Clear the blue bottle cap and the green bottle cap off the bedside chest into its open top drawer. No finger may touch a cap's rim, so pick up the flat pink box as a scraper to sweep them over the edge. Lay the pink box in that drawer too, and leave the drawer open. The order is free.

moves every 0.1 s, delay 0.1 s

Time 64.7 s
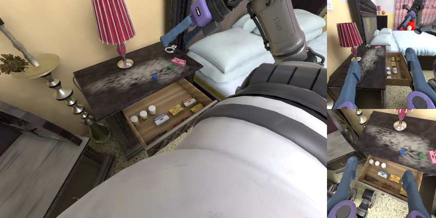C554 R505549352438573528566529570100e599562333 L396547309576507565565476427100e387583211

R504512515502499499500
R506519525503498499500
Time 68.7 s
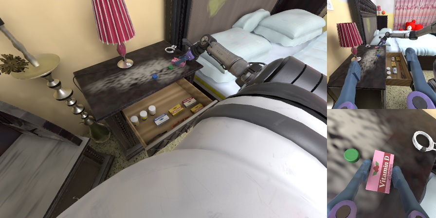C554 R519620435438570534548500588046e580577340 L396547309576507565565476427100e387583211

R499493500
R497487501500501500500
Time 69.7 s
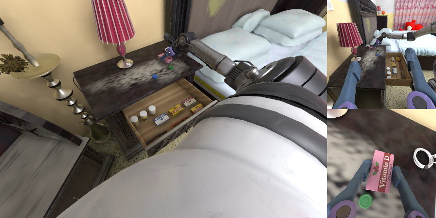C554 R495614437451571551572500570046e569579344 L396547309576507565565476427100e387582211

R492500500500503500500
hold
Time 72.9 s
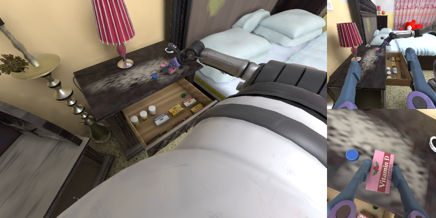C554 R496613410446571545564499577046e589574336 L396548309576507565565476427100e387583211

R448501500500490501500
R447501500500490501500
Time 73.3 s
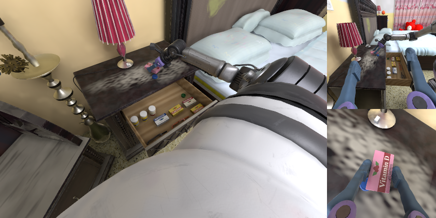C554 R473614410440571537551499586046e571581342 L396548309576507565565476427100e387583211

R469501499500494501500
R482500500500496501500
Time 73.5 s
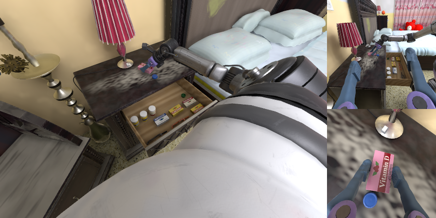C554 R465614410437570533546500589046e564583344 L396548309576507565565476427100e387583211

R492500500
hold
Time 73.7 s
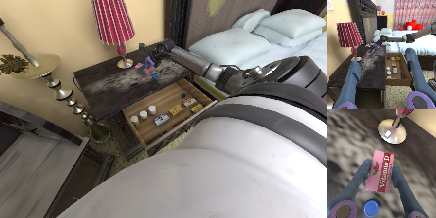C554 R463614410437570533546500589046e562583344 L396548309576507565565476427100e387583211

hold
R500500500
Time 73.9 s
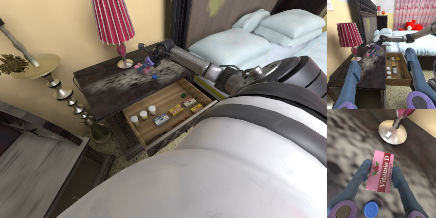C554 R463614410437570533546500589046e562583344 L396548309576507565565476427100e387583211

hold
hold
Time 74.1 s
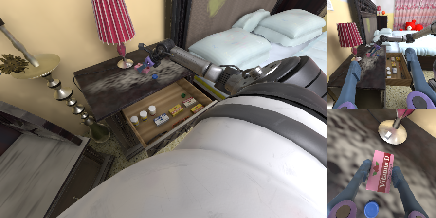C554 R463614410437570533546500589046e562583344 L396548309576507565565476427100e387583211

hold
R499500500
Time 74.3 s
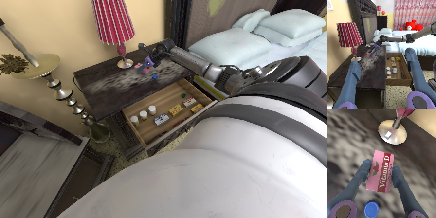C554 R463614410437570533546500589046e562583344 L396548309576507565565476427100e387583211

hold
hold
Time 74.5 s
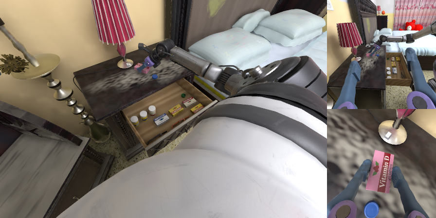C554 R463614410437570533546500589046e562583344 L396548309576507565565476427100e387583211

hold
R502506499
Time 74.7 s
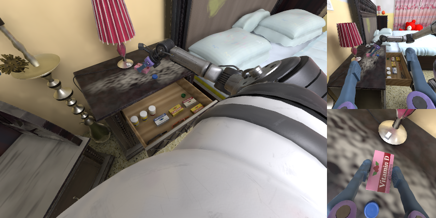C554 R463614410437570533546500589046e562583344 L396548309576507565565476427100e387583211

R505511497500500499500
R511512494
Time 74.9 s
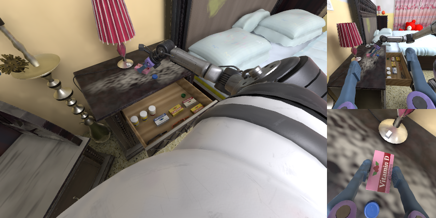C554 R465617409437571533546500589046e563584344 L396548309576507565565476427100e387583211

R518510491
R525506488e527498490
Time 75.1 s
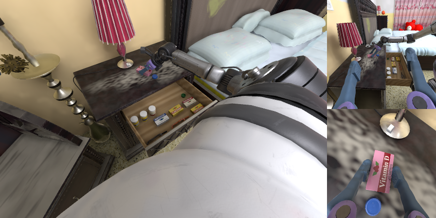C554 R468619407437571533546499589046e567584342 L396548309576507565565476427100e388583211

R528502485
R530501484
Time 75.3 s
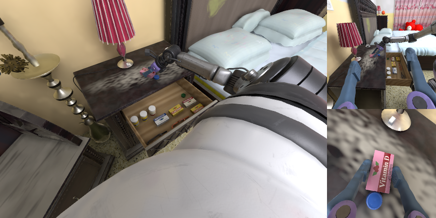C554 R476619403437571533546499589046e574582340 L396547309576507565565476427100e387583211

R529500485
R527500486
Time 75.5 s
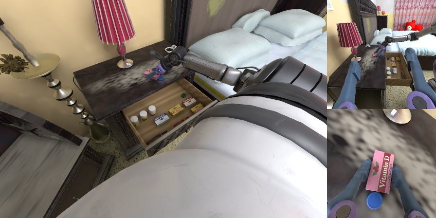C554 R481619401437571533546499589046e582579337 L396547309576507565565476427100e387582211

R524500488
R519500490
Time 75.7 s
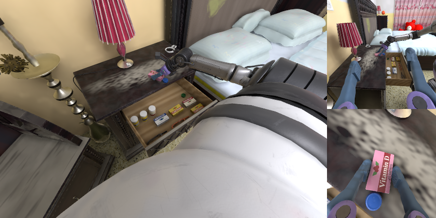C554 R488619397437571533546499589046e588575336 L396547309576507565565476427100e387583211

R515500491
R514500492
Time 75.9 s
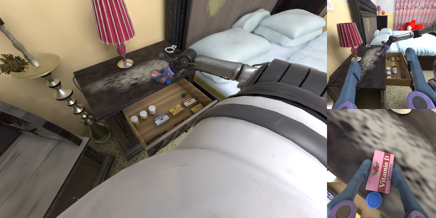C554 R491619395437571533546499589046e592572334 L396547309576507565565476427100e387583211

R515500492
R513501493
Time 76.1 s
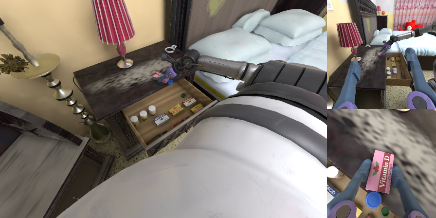C554 R494619394437571533546500589046e595569333 L396547309576507565565476427100e387583211

R511501495
hold
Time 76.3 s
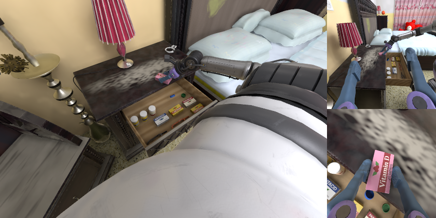C554 R496619393437571533546499589046e597568332 L396547309576507565565476427100e387583211

hold
R500500500
